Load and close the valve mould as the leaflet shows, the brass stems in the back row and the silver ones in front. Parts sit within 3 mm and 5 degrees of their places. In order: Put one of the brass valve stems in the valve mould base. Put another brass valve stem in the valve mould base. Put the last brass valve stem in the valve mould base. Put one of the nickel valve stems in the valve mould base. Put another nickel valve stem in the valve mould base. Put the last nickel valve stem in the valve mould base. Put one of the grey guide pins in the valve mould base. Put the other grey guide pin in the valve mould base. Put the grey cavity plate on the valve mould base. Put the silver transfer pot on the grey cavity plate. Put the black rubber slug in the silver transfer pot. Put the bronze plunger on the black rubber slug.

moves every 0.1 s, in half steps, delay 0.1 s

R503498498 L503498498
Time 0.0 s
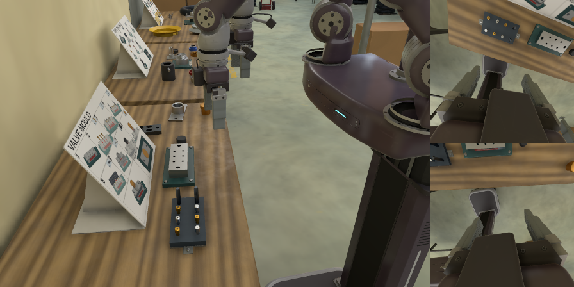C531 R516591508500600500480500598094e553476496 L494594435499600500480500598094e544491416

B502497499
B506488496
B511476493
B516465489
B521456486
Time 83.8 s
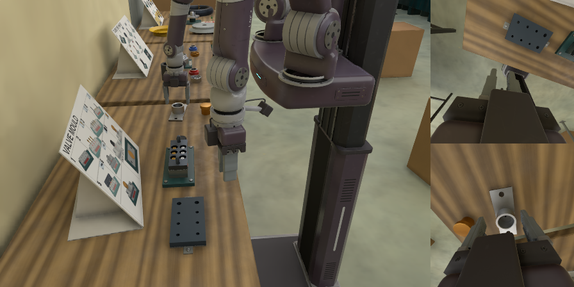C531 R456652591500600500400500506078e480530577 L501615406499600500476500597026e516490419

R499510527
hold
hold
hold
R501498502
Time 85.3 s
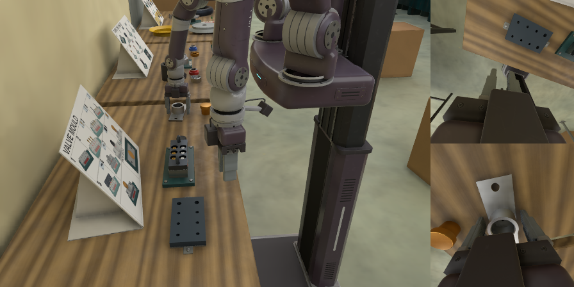C531 R455666595500600500400500507078e479545582 L501615406499600500476500597026e516490419

hold
R500498500500500500460
R500498500500500500460
R503498501500500500460
R503498501500500500490
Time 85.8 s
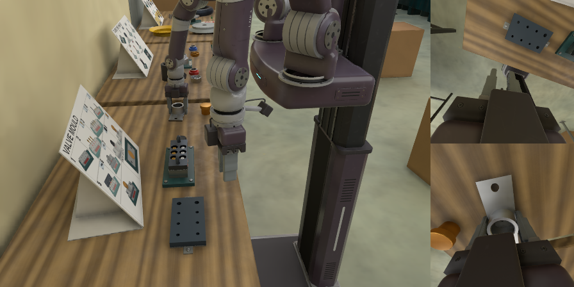C531 R455666595500600500400500507058e479545582 L501615406499600500476500597026e516490419

R502492499500500500490
R503472498500500500490
R502446492
R503422469
R505410441500498500500
R508420417500496500500
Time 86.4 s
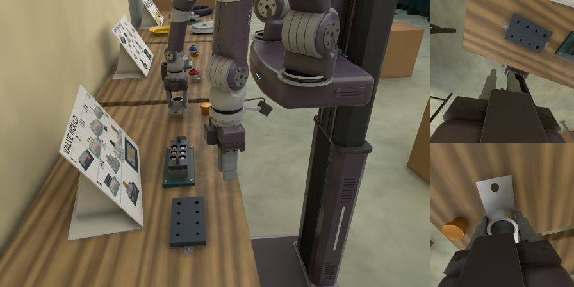C531 R456656591500600500400500507058e480536580 L501615406499600500476500597026e516490419

R508438402500496500500
R511458393499496498500
R510468388499494498500
R512478387
R512482387500496500500
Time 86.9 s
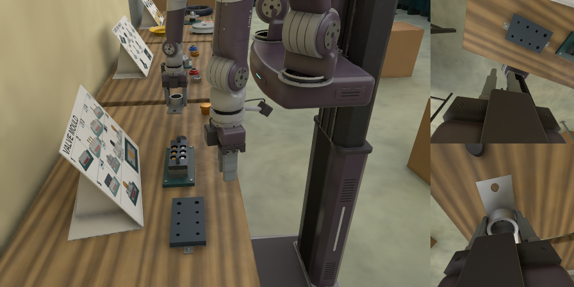C531 R458644565500600501400500503058e479521562 L501615406499600500476500597026e516490419

R512486387498496501500
R511490386498494501500
R512494384497494499500
R512494384
R514494386500496500500
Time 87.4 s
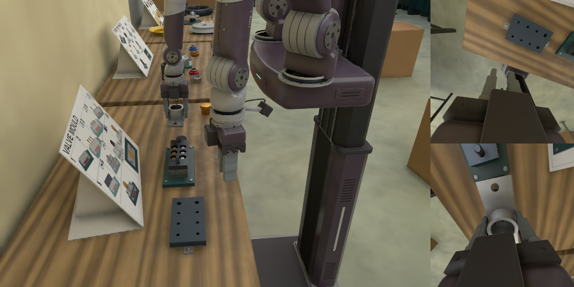C531 R461643535500600500400500499058e478518540 L501615406499600500476500597026e516490419

R512494387500494500500
R511494386498494501500
R514494386497496499500
R511494390498496501500
R511496400498496501500
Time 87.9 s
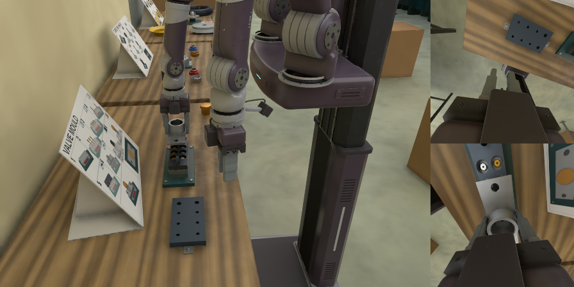C531 R464643506500600501400500496058e483520517 L501615406499600500476500597026e516490419

R508498424498496501500
R506502449
R503500476
hold
hold
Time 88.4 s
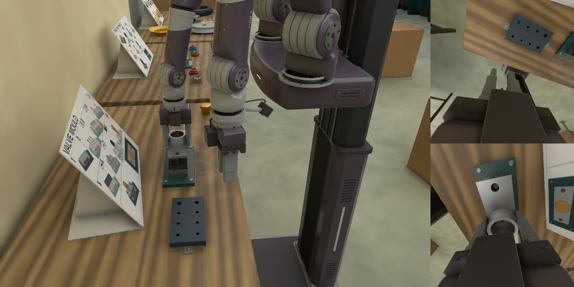C531 R466644492500600501400500493058e487523506 L501615406499600500476500597026e516490419

hold
hold
R501494502498500501500
hold
R501498502
R503502501
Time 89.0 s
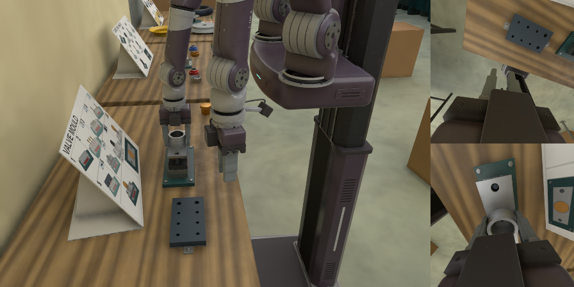C531 R465644492499600500400499494058e487523506 L501615406499600500476500597026e516490419

R503506501
R502506503
R502506503
R502504503
R503504501
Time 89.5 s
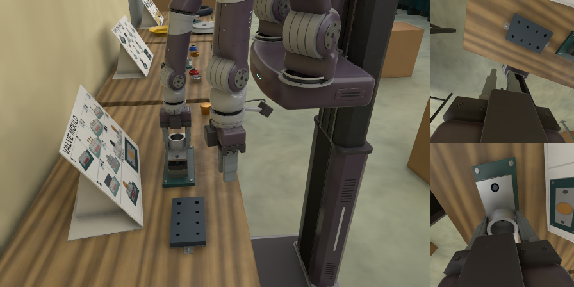C531 R465647492499600500400499494058e486525506 L501615406499600500476500597026e516490419

R503506501
R501506502
R501504502
R501504502
R502502503
